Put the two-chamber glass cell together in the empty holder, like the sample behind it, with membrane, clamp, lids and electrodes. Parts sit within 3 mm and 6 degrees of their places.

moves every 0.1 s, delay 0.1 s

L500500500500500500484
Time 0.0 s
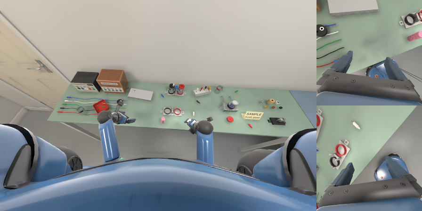C559 R557686314502594535568525431094e551649215 L445686333531586541583497445094e448653234

L494499501500498500500
L485498503501495500500
L472497506502492500500
L460497509502488501500
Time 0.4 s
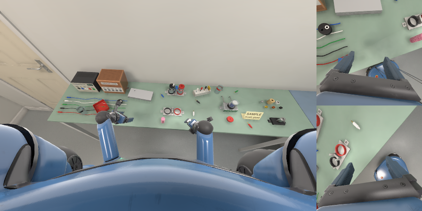C559 R557687314502594535568525431094e551649215 L441686334529585543586497449078e448653234

L452497511503485501500
L447496511503484501500
L445495511503484501500
L445495511503483501500
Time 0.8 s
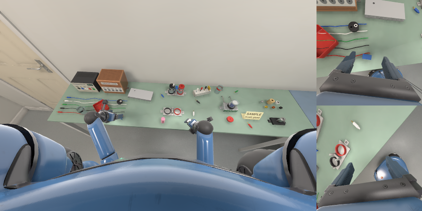C559 R557687314502594535568525431094e551649215 L419684339517584552595499469078e448654240

L445495511503483501500
L445495511503483501500
L445495511503483501500
L444495511504483501500
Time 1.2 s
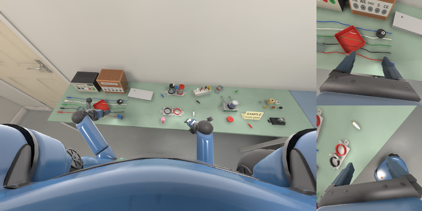C559 R557687314502594535568525431094e551649215 L397682343504581558600501491078e443654248

L444495511504483501500
L444495510503483501500
L445495510503483501500
L445495510503483501500
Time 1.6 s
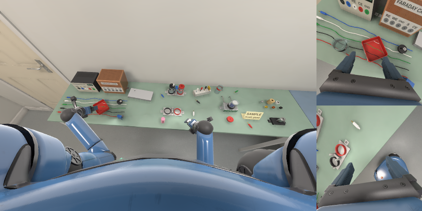C559 R557687314502594535568525431094e551649215 L372680348489578561599501517078e434652257

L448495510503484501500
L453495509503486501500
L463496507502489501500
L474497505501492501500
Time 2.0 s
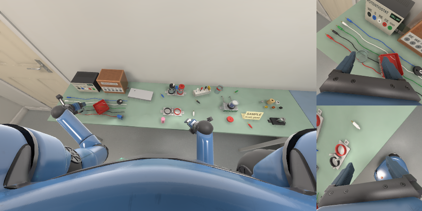C559 R557687314502594535568525431094e551649215 L347678352472575560591500542078e423649264

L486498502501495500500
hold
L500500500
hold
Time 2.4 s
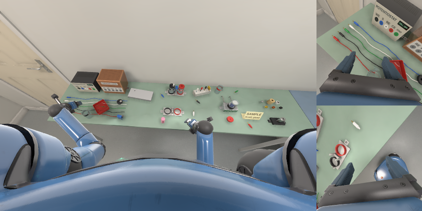C559 R557687314502594535568525431094e551649215 L342677353469574559588500547078e420647267

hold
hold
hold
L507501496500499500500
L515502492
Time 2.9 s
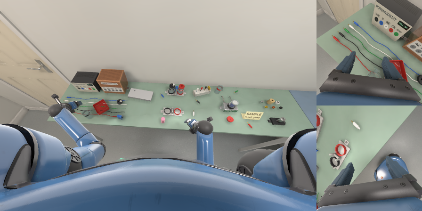C559 R557687314502594535568525431094e551649215 L342678353469574559588500547078e420647267

L523503488499499500500
L526504486499498500500
L522504489
L515503493500499499500
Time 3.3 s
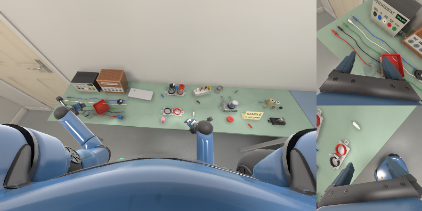C559 R557687314502594535568525431094e551649215 L351679348467575557587500549078e428651261

L507502496
hold
hold
hold
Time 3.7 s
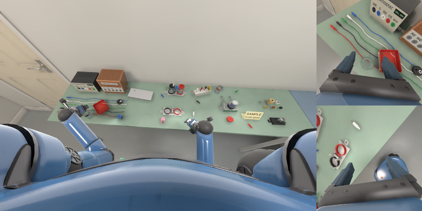C559 R557687314502594535568525431094e551649215 L355680346467575557587500550078e431652259

hold
hold
hold
L500508499
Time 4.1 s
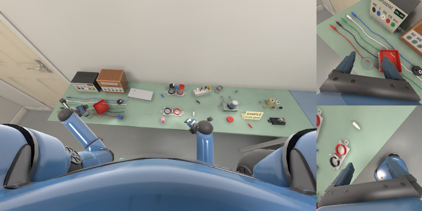C559 R557687314502594535568525431094e551649215 L355680346467575557587500550078e431652259

L501517499
L501523499
L501526499
L501523499
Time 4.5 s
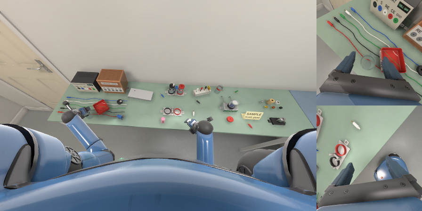C559 R557687314502594535568525431094e551649215 L355688346467575557587500550078e432652258

L501516499
L501508500
L500502500
hold
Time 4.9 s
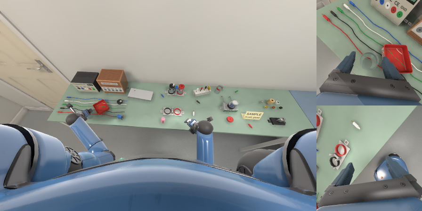C559 R557687314502594535568525431094e551649215 L355694346467575557587500550078e432652257

L500500500500500500460
L500500500500500500460
L500499500500500500460
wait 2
L500500500500500500460
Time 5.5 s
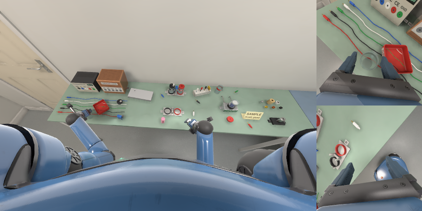C559 R557687314502594535568525431094e551649215 L355694346467575557587500550070e432652257

L500500500500500500460
L500500500500500500490
L500500500500500500490
L500500500500500500490
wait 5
L500491500
L501481500
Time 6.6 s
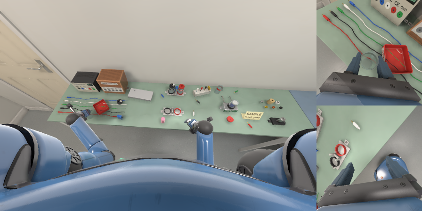C559 R557687314502594535568525431094e551649215 L355694346467575557587500550047e432652257

L503473500
L507469500500502501500
L518469501500506501500
L530471503500509500500
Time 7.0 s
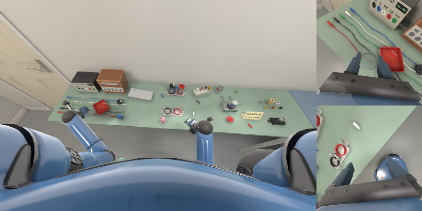C559 R557687314502594535568525431094e551649215 L357683346468575557587500549047e433652257

L541474504500512500500
L549478504500515500500
L553486504500517500500
L556493504500518499500
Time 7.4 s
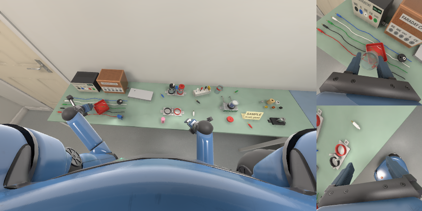C559 R557687314502594535568525431094e551649215 L374672347478575562594501533047e437653254

L556497504500518499500
L556499505500517500500
L557500504500517500500
L557500503500518499500
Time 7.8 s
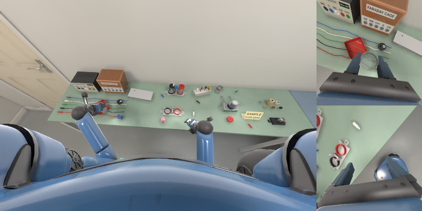C559 R557687314502594535568525431094e551649215 L399670349495576565600501507047e443654248

L557501503500518499500
L557501503500518499500
L556500503500517499500
L556500503501517499500
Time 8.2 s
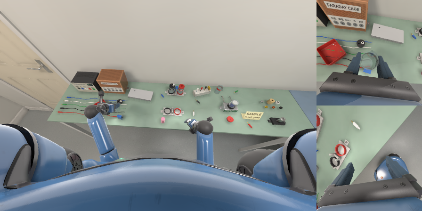C559 R557687314502594535568525431094e551649215 L424670350513576564598500480047e446654244

L557500503501518500500
L556500502500518500500
L556500502500517499500
L556500502500517499500
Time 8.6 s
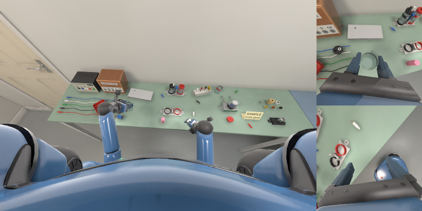C559 R557687314502594535568525431094e551649215 L446670351527576560591501458047e445654243

L556500502500518499500
L556500502500518499500
L556500502500517500500
L556501502500517500500
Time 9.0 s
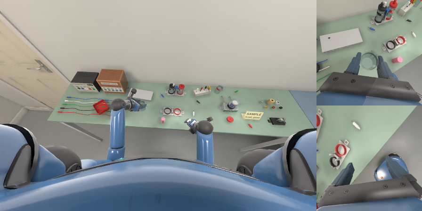C559 R557687314502594535568525431094e551649215 L474670352544576549574500433047e445654248

L555505501500518499500
L554509501500517499500
L548512502500515500500
L541514501500513500500
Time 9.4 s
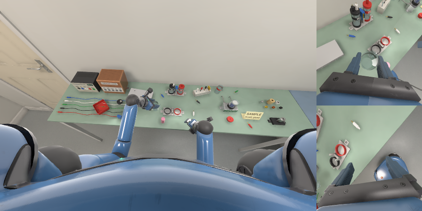C559 R557687314502594535568525431094e551649215 L498673352555576536555500416047e448653257

L530511501500510499500
L519507501500506499500
L509503500
L503500500500501500500
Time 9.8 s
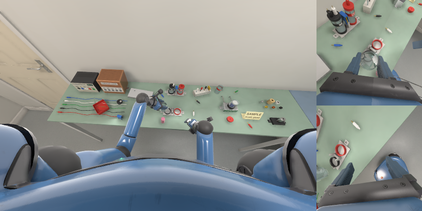C559 R557687314502594535568525431094e551649215 L512678353560576527541500409047e451652263

L500500500
hold
hold
L500499500
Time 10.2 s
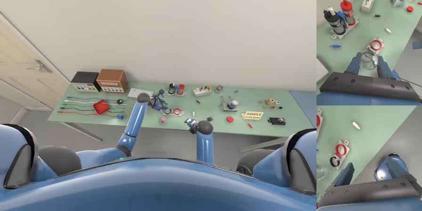C559 R557687314502594535568525431094e551649215 L513678353560576526540500408047e452652264

hold
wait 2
L508501503
L515503507
L518505507500499499500
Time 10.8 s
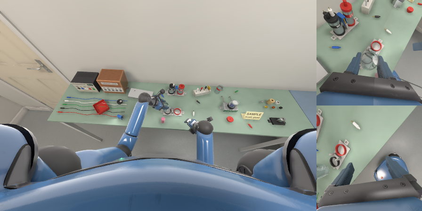C559 R557687314502594535568525431094e551649215 L514678353560576526540500408047e452651265

L516505507
L509505504
L502505500
L499505499501500500500
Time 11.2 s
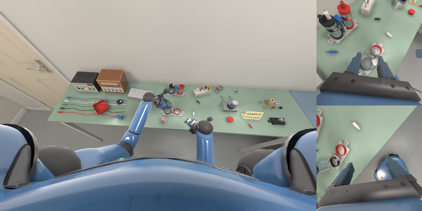C559 R557687314502594535568525431094e551649215 L520681356560575527541500409047e454650268

L499506500
L500509500
L500511500
L500512499
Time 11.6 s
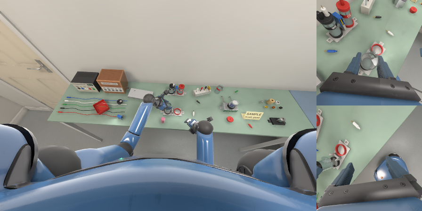C559 R557687314502594535568525431094e551649215 L521685356560575527541500409047e454651267

L500512499
L500510500
L500508500
L500507500
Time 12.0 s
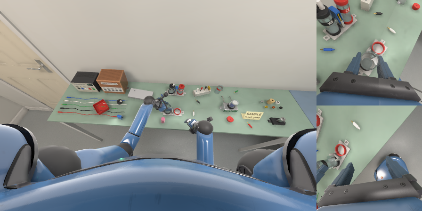C559 R557687314502594535568525431094e551649215 L521690356560575527541500409047e454651267

L500506500
L500503500
hold
hold
L500500499500500500513
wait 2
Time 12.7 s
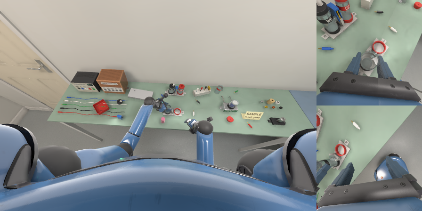C559 R557687314502594535568525431094e551649215 L521692356560575527541500409047e454651267

hold
L500500500
hold
R498498502501499499460 L500495501
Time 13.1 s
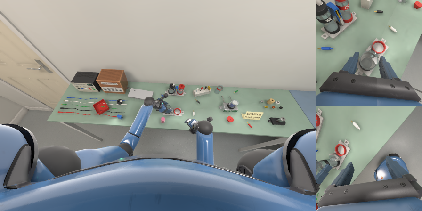C559 R557687314502594535568525431094e551649215 L521692356560575527541500409060e454651266

R494497507502497497460 L500486500
R488494514503495495460 L498478499500500500518
R483492520504493493500 L494474499500498500500
R479490524505491492460 L484477497500494500500
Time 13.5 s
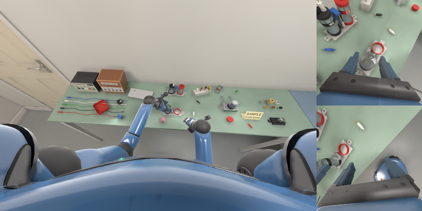C559 R555686316504593537571524434088e553650217 L520688356560575527541500409060e454651267

R476488527505490490464 L470485493499489500500
R474487530506489489500 L459492491499485500500
R473487530507489490500 L453494490500483500500
R474487529507489490500 L451495489500482500500
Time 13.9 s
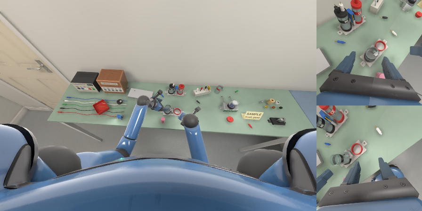C559 R544680329512588546584516448054e557652228 L508679353555575536555499417078e449653259

R474487529506489489500 L451496489500482501500
R476488528506490490500 L451496489500482501500
R479489525505491492500 L451496490500482500500
R484491519504493494500 L451496490499482500500
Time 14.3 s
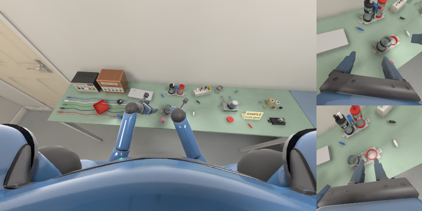C559 R533675342517581557593506464030e554654240 L486677349543576550576500435078e445654244

R489494513503495495500 L450496489499482501500
R493497507502497497500 L450496488500482501500
L450496488500482501500
L450495488500482501500
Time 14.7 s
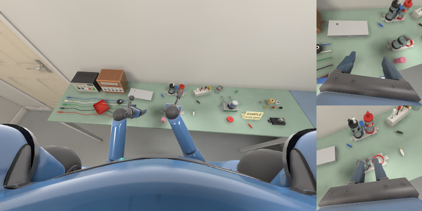C559 R527672348518577562596500472030e552654245 L464675343528576559591499458078e445653232

L450495488500482500500
L452497489500482500500
L457497490499484501500
L466497492499488501500
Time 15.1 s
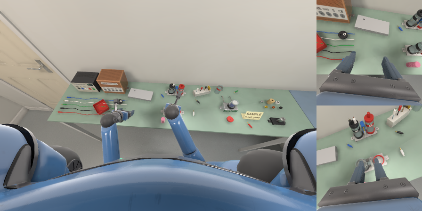C559 R527672349518576562596500472030e552654246 L442673338511576564599499484078e448651225

L476499495500491501500
L486499497500495501500
hold
L499500500500499500500
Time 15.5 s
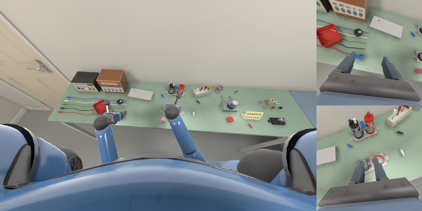C559 R527672348518576562596500472030e552654245 L431672335502577564600500498078e451651224

hold
hold
B500498500
B502493501
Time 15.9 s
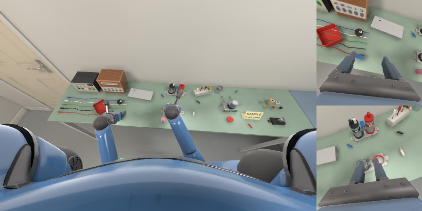C559 R527672348518576562596500472030e552654245 L430672335501577564600500499078e451651224

B504484502
B506476504
B507468505
B509461505
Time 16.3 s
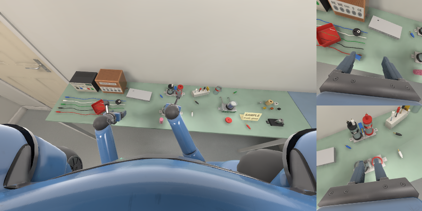C559 R528672349518576562596499472030e554654246 L431672336501576564600499499078e453651225

B511454506
B513449507
B514444508
B514440509
